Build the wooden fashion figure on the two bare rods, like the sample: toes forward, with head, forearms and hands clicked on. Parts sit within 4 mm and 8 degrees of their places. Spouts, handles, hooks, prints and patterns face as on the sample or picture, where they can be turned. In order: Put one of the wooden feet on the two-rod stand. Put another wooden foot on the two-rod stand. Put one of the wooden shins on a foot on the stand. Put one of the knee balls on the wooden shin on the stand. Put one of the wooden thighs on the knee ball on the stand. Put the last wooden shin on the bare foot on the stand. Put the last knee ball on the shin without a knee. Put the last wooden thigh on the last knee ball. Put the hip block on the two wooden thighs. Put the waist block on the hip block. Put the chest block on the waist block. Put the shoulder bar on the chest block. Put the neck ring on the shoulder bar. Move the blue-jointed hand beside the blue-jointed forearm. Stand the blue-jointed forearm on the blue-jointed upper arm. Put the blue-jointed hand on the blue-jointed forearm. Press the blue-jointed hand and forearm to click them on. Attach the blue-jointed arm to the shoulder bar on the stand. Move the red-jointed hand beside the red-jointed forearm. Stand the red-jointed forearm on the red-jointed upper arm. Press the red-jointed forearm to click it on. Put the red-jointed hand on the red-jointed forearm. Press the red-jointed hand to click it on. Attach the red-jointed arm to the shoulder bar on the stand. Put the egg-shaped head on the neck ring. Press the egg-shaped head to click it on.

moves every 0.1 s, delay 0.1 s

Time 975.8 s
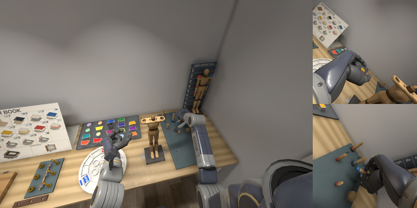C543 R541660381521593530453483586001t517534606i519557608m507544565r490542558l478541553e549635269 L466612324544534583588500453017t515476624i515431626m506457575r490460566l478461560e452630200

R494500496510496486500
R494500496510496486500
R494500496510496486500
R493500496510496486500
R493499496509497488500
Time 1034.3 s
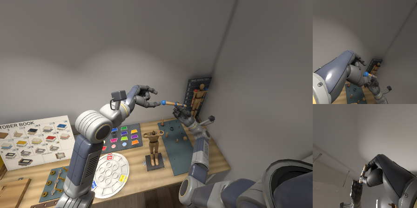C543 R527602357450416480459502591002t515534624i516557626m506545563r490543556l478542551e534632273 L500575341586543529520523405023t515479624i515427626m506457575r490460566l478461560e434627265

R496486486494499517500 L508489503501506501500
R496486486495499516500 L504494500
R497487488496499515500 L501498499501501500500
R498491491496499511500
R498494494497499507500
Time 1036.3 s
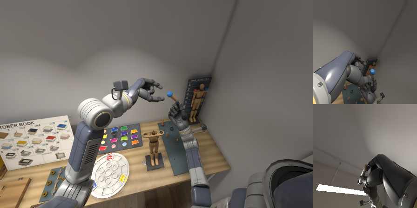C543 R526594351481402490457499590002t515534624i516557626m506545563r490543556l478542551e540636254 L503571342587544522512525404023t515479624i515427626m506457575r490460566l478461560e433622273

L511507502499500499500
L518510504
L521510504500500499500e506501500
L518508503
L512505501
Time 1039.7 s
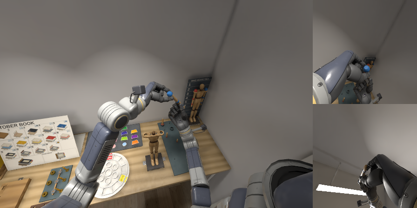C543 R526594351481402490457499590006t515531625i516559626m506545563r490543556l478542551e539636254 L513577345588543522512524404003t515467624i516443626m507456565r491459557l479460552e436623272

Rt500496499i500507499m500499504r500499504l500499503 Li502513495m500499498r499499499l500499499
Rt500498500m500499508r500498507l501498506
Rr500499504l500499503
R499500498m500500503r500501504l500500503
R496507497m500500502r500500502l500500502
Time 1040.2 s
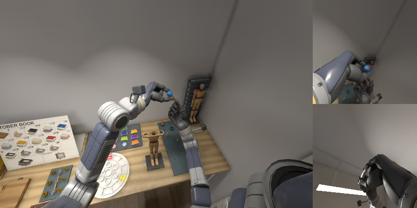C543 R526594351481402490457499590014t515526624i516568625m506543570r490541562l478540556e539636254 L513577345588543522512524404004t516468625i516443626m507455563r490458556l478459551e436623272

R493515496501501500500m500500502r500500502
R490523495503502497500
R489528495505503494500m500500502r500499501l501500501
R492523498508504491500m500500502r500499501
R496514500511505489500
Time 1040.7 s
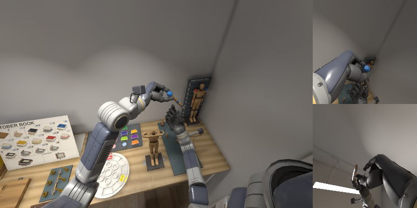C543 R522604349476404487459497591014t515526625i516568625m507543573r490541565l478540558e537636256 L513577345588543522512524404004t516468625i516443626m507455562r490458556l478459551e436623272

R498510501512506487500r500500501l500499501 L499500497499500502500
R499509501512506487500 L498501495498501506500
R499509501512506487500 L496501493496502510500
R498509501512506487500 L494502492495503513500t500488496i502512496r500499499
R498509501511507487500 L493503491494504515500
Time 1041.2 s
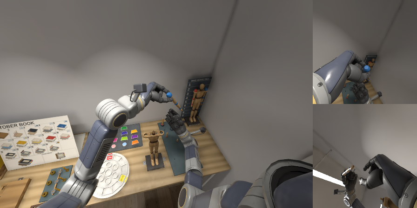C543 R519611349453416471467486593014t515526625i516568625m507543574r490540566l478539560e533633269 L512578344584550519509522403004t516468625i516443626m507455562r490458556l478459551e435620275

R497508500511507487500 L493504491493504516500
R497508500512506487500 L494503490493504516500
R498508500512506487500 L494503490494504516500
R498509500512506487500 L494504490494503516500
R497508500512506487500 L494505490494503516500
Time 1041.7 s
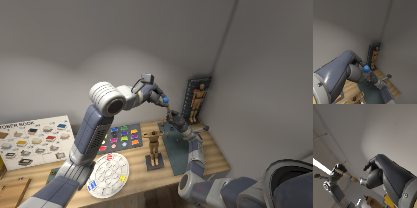C543 R517617350431438462473473593014t515526625i516568625m507543574r490540566l478539560e534631277 L508581339567574506497511401004t516467624i516443626m507455562r490457556l478459551e433610286

R497508500511506488500 L494507491494503515500e496480514
R497508500511506488500 L495510492495503512500
R497508500512507487500 L496513495497502507500
R497508499512507487500 L498514497498501503500
R497508499511506487500 L499509498
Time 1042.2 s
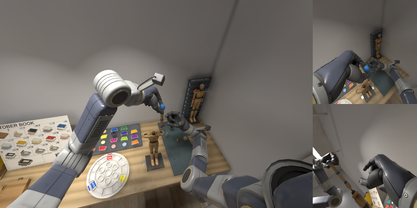C543 R515623351415465461476459588014t515526625i516568625m507543574r490540566l478539560e537630281 L505586335548588496491500400004t516467624i516443626m507455562r490457556l478459551e432602291

R496508499511506487500
R496508499511506487500
R497508499512506488500
R498508499512506488500
R498509500512505487500
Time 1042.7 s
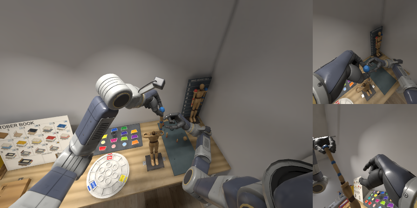C543 R513629351406495467474447581014t515526625i516568625m507543574r490540566l478539560e539630280 L504589334547588495491499400004t516467624i516443626m507455562r490457556l478459551e431604290

R499510500512503487500
R500510500513502487500
R502511500513501487500
R504511500513500488500
R506512500513498488500
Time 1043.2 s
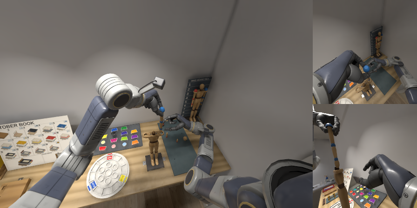C543 R513637352407525475464436568014t515526625i516568625m507543574r490540566l478539560e540630281 L505589334547588495491499400004t516467624i516443626m507455562r490457556l478459551e431604290

R507513501512496487500
R508513501512495487500
R509513501512495488500
R509514501512495488500
R509513501513494488500
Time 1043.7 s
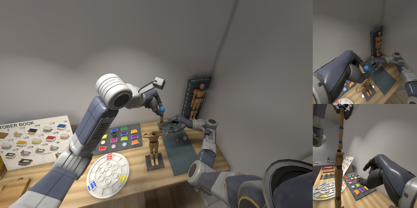C543 R518645353417551478445433550014t515526625i516568625m507543574r490540566l478539560e544628286 L505589334547588495491499400004t516467624i516443626m507455562r490457556l478459551e431604290

R509514500513494487500
R509514501512494487500
R508514500512494488500
R508513500512495488500
R509513501512495488500
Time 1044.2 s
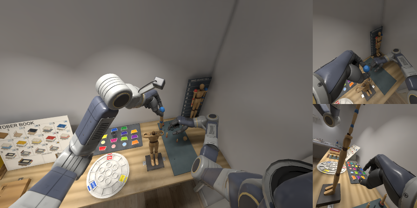C543 R523654354434573484426439527014t515526625i516568625m507543574r490540566l478539560e548626290 L505589334547588495491499400004t516467624i516443626m507455562r490457556l478459551e431604290

R509514500512494488500
R508514500513494487500
R508515500513495487500
R508515500512495488500
R508515499512494488500
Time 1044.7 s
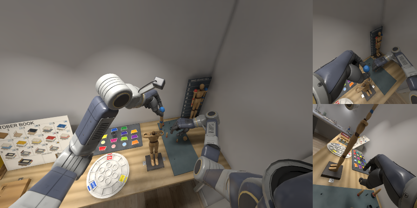C543 R529663356454589498411454506014t515526625i516568625m507543574r490540566l478539560e550627289 L505589334547588495491499400004t516467624i516443626m507455562r490457556l478459551e431604290

R508515499512494488500
R508515500512495488500
R508515500513495488500
R508516499513494487500
R508517500512494487500
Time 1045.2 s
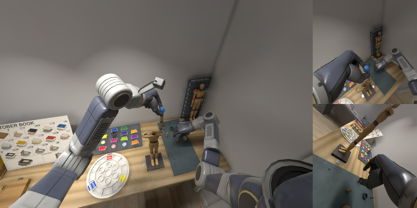C543 R535672357475595515404476488014t515526625i516568625m507543574r490540566l478539560e550629284 L505589334547588495491499400004t516467624i516443626m507455562r490457556l478459551e431604290

R507521502511495489500
R505529505509496491500
R503534508507497493500
R500528508
R499519506502500499500
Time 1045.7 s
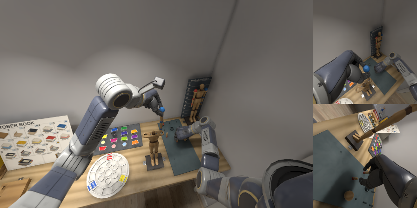C543 R539686361491594532403499477014t515526625i516568625m507543574r490540566l478539560e550631281 L505589334547588495491499400004t516467624i516443626m507455562r490457556l478459551e431604290

R499509502501500499500
hold
L499499498
hold
Lt499489496i502513495
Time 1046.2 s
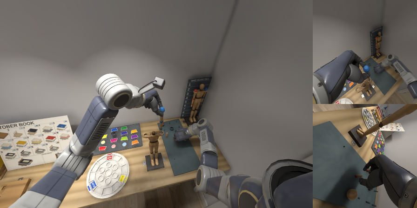C543 R539692362492594533403500476014t515526625i516568625m507543574r490540566l478539560e551630283 L505589334547588495491499400004t516467624i516443626m507455562r490457556l478459551e431604290

hold
hold
hold
hold
hold
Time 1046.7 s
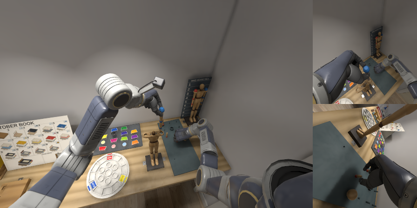C543 R539692362492594533403500476014t515526625i516568625m507543574r490540566l478539560e551630283 L504589334547588495491499400004t514468624i516443625m507455562r490457556l478459551e431603290

Lt502488497i502512496
L499499498
hold
hold
hold
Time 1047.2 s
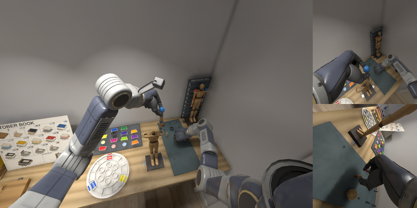C543 R539692362492594533403500476014t515526625i516568625m507543574r490540566l478539560e551630283 L504589334547588495491499400004t515468624i516443626m507455562r490457556l478459551e431603290

L500501499
L500503499499501499500
L500505499
L500505499
L500504498
L499503498
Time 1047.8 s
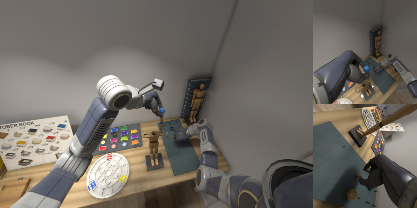C543 R539692362492594533403500476014t515526625i516568625m507543574r490540566l478539560e551630283 L505591335548588493490498401004t515468624i516443626m507455562r490457556l478459551e431605289

L499503498
L499503498
hold
L500500499
hold
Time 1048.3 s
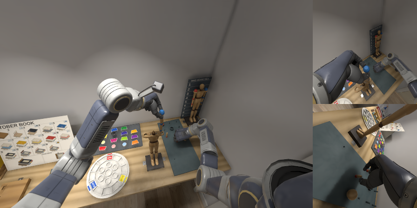C543 R539692362492594533403500476014t515526625i516568625m507543574r490540566l478539560e551630283 L505592334548588493490498401004t515468624i516443626m507455562r490457556l478459551e431606288

hold
L499508498
L499517498501499500500
L499524498
L499528498
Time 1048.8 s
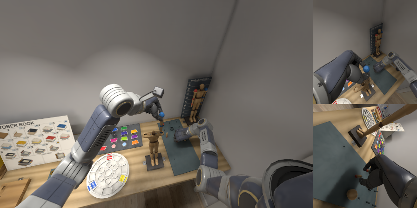C543 R539692362492594533403500476014t515526625i516568625m507543574r490540566l478539560e551630283 L505598334548588494490499400004t515468624i516443626m507455562r490457556l478459551e431609286

L499532498
L499534498
L499533499e496517478
L500529499
L499521499
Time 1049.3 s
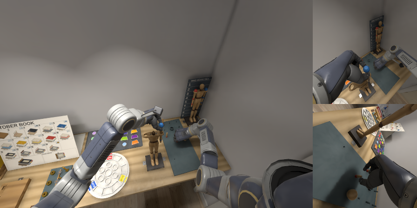C543 R539692362492594533403500476014t515526625i516568625m507543574r490540566l478539560e551630283 L505615334548588494491499400004t515468624i516443626m507455562r490457556l478459551e430620274

L499514498
L500510498
L500508499
hold
hold
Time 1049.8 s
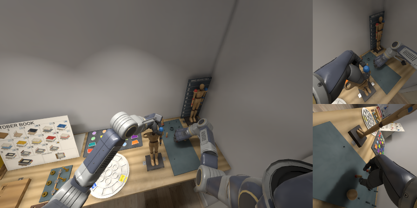C543 R539692362492594533403500476014t515526625i516568625m507543574r490540566l478539560e551630283 L505623334548588494491499400004t515468624i516443626m507455562r490457556l478459551e430624268

hold
Lt501494498i501506498
Lt501500500i500501500
L500500498t500502500i500498500
Lt500503500i500497500
Lt500503500i500496500
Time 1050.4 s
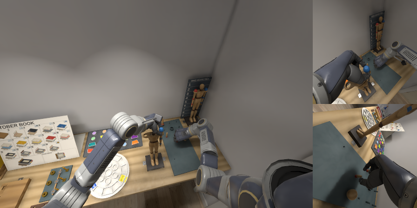C543 R539692362492594533403500476014t515526625i516568625m507543574r490540566l478539560e551630283 L505623334548588494491499400007t515470624i516442626m507455562r490457556l478459551e430624268

L499499499t500507500i499490500m500500502r500501502l500501501
Lt500509500i499489499m500503504r500502506l501502505
Lm500501507r500501504l500501504
Lt500502500i500496500m500500504r500501503l500501503
Lt500499500m500500506r500501505l500501504
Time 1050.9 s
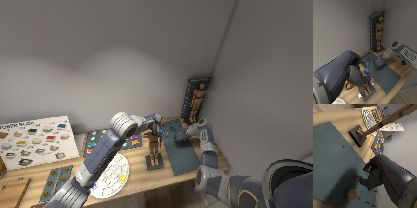C543 R539692362492594533403500476014t515526625i516568625m507543574r490540566l478539560e551630283 L505623334548588494491499400021t515479624i515430625m507457568r490459560l478460555e430624268

Lm500500506l501501504
L500500499r500500504l501500504
L500501499r500500502
L500502498
L499502498
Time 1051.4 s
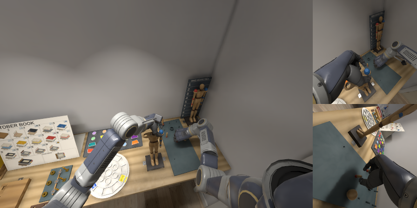C543 R539692362492594533403500476014t515526625i516568625m507543574r490540566l478539560e551630283 L505623334548588494491499400020t515478624i515429626m507457574r490460566l479461559e430624268

hold
hold
hold
R499503502t500503500
R498508504t500507498i500495499m500500499r500500499l501501499
R497513505t500502500i499500500m500501500r500499500l501500500
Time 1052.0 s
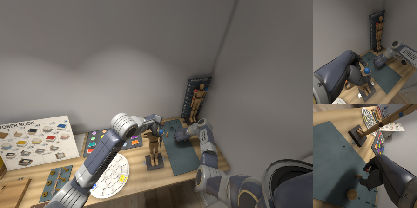C543 R539693363492594533403500476014t515527625i516568625m507543574r490540566l478539560e551630284 L505623334548588494491499400020t515478624i515429626m507457574r490460566l479461560e430624268

R498517505t500505499i500495499m500500499r500500499l500500499
R498514504t500497501i500500501m500500501r500500501l500500501
R499508502t500502500i500497500r500501500l500501500
R499503501t500497501i500501501r500500501l500500501
Rt500498500
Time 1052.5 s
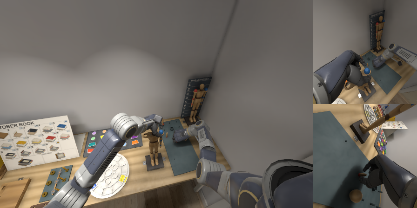C543 R538700366492594533403500476009t515530624i515565625m507543574r490540566l479539560e552627288 L505624334548588494491499400020t515478624i515429626m507457574r490460566l479461560e430624267

hold
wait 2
Rt500504500i500495500
Rt500505500i500494500
Ri500494500
Rt500504500i501493500
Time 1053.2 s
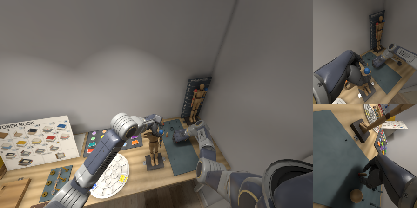C543 R538700366492594533403500476006t515531624i515562626m507543574r490540566l478539560e552627289 L505623334548588494491499400020t515478624i515429626m507457574r490460566l479461560e430624267

Rt500504500i501494500
Rt500504500i501493499
Rt500501500i500497499
Rt501505498i501493497m500500499r500500499l501500499
Rt501511496i502489496m500500497r500500497l501500497
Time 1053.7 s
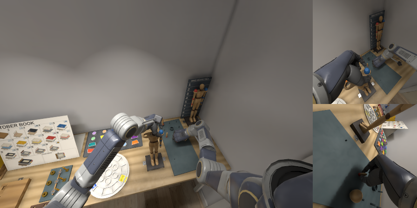C543 R538700366492594533403500476000t515534625i516555626m507543574r490540566l478539560e552627289 L505623334548588494491499400020t515478624i515429626m507457574r490460566l479461560e430624268

Rt501514495i502487495
R500498499m500500497r500500497l501500497
R500490499m500500497r500500497l501500497
R500481499m500500497r500500497 L499498499
R499469498t502512496m500500497r500500497l500500498 L495493499
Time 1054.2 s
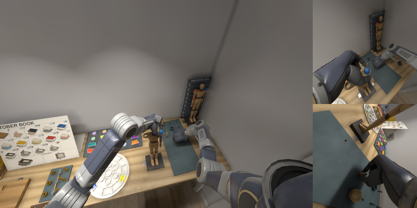C543 R538698366492594533403500476000t515535624i516554625m507543570r490540563l479539556e551627288 L505623334548588494491499400020t515478624i515429626m507457574r490460566l479461560e430624267

R497461499500502500500m500500497r500500497l500500498 L489486499
R490464504500507501500 L482476500501500499500
R483473508500513501500m500500497r500501497l500501498 L477469500501499497500
R478481510500516500500 L477466497501496492500
R476486511500517500500 L480468494501494487500
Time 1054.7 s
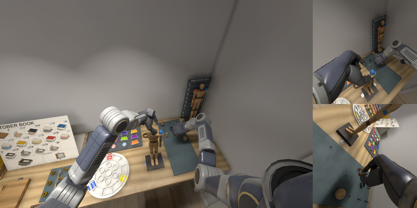C543 R534682368495594534401500487000t515535624i516554625m507544566r491540559l479539553e549630284 L498614335550587496491500400020t515478624i515429626m507457574r490460566l479461560e427622270

R474491513500516500500m500501498r499501499l500501499 L483469493501493484500e494504490
R473497513500514500500 L484470492501492484500
R477502511501508500500 L485471492501492484500
R484505508501503500500m500501499r500502499l500501499 L486471492501493484500
R492503504 L486471493501493484500
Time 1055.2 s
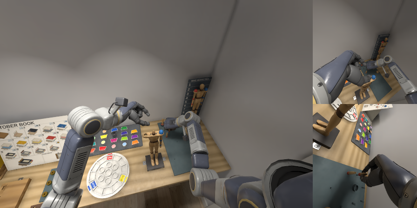C543 R521679375504594534401500512000t515535624i516554625m507545564r490541557l478541552e544630282 L489596332571570506506503400020t515478624i515429626m507457574r490460566l479461560e425624265

L486472493501493485500
L487474492501493486500
L489476492501494487500
L492482495501496490500
R500500499 L495489497500498494500
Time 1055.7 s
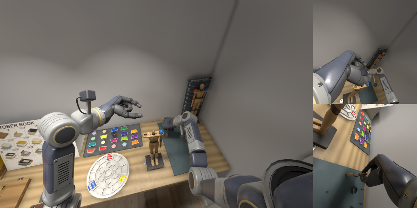C543 R519679376505594534401500513000t515535624i516554625m507545563r490543556l478542551e544630283 L482581329586547517519501402020t515478624i515429626m507457574r490460566l479461560e426627261

L497495498500499497500
hold
hold
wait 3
L501500499
hold
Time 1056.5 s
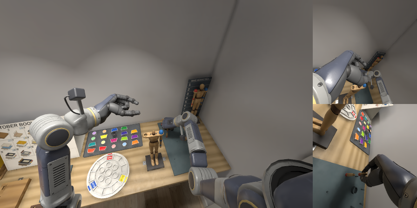C543 R519680376505594534401500513000t515535624i516554625m507545563r490543556l478542551e544630283 L481578329589542519521500402020t515478624i515429626m507457574r490460566l479461560e426627260

L501500499
hold
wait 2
R501505499498501501500
R501511499497501501500
R501511500
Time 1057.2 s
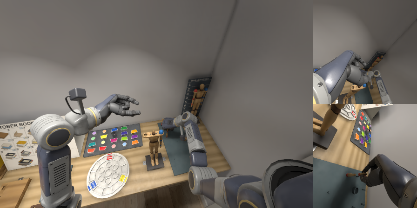C543 R519681376504595532401500514000t515535624i516554625m507545563r490543556l478542551e544630283 L481578329589542519521500402020t515478624i515429626m507457574r490460566l479461560e426627261

R501508499
R500506499
R500505499
R500505499
R500505499
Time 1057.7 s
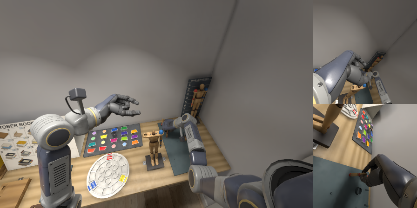C543 R520686376504595531401500514000t515535624i516554625m507545563r490543556l478542551e544629284 L481578329589542519521500402020t515478624i515429626m507457574r490460566l479461560e426627260

R500503499
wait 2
Rt501509497i501491497
Rt500503499i500497499
Rt500499500i500501500
Rt500498500i500502500
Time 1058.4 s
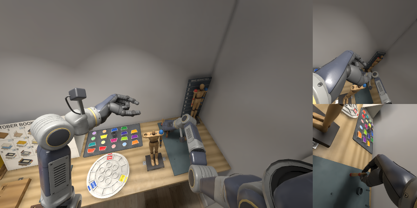C543 R520687376504595531401500514000t515535624i516555626m507545563r490543556l478542551e544629284 L481578329589542519521500402020t515478624i515429626m507457574r490460566l479461560e426627260

Rt500497500i499503500
Rt500496500i499504500
Rt500492500i499510500m500498503r500498504l500499504
Rt500495501m500499504r500499504l500499503
Rm500500506r500498507l501498506
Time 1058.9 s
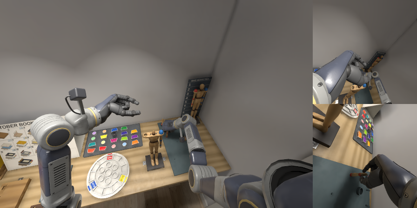C543 R520687376504595531401500514010t515528624i515562626m507544564r490542558l478541553e544629284 L481578329589542519521500402020t515478624i515429626m507457574r490460566l479461560e426627260

Rm500500504l500500503
Rm500498505r500500503l500500503
Rm499498504r500500502l500500502
R500499499499500501500m499499504r500500502
R500499499498503501500
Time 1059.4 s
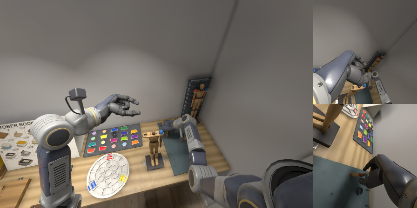C543 R519687376504595531401500514013t515527625i515567626m506542572r490541564l478540558e544629284 L481578329589542519521500402020t515478624i515429626m507457574r490460566l479461560e426627260

R500499499498506502500r500500502l501500501
R500499500496510504500m500501501
R501500500494513506500m500501501
R501500500494514506500l500499501
R501500500494515506500
